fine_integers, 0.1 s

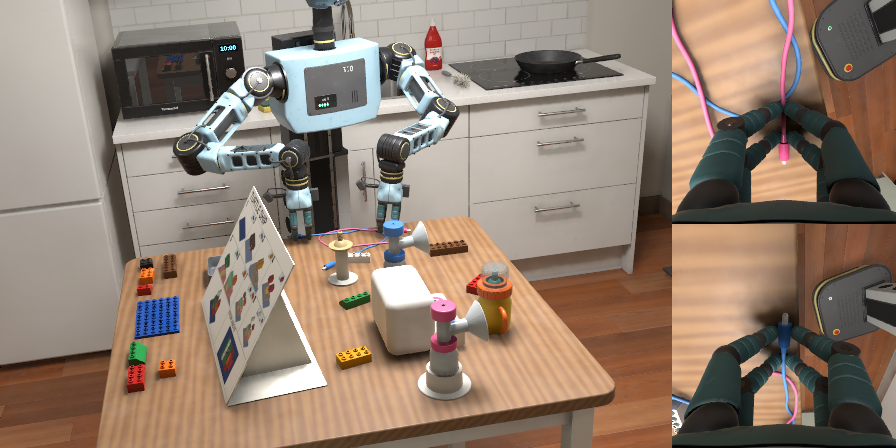R 394 -257 17, 0 0 -100, -94 34 0, 12, tips 19 -13 131, 19 15 131, -19 9 133, -19 -10 133. L 487 -46 17, -5 -9 -99, -81 58 -1, 0, tips 19 7 132, 19 -9 132, -19 -10 131, -19 11 131. Base. Camera 2220 -961 880, -84 37 -40, 43 90 -6
39364,-25750,1673,-18021,25728,44,1177,1858,-1310,13136,1857,1486,13110,-1857,867,13303,-1857,-981,13295,48658,-4572,1737,13957,-27172,830,0,1863,711,13178,1857,-900,13211,-1857,-1028,13110,-1857,1055,13105,0,0,0

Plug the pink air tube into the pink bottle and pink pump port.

39413,-25759,1483,-18034,25751,39,0,1857,-810,12986,1857,836,12910,-1857,-78,12851,-1857,25,12844,48630,-4566,1533,13947,-27172,750,0,1863,-251,12732,1857,656,12515,-1857,259,12617,-1857,-225,12617,-6,-6,1
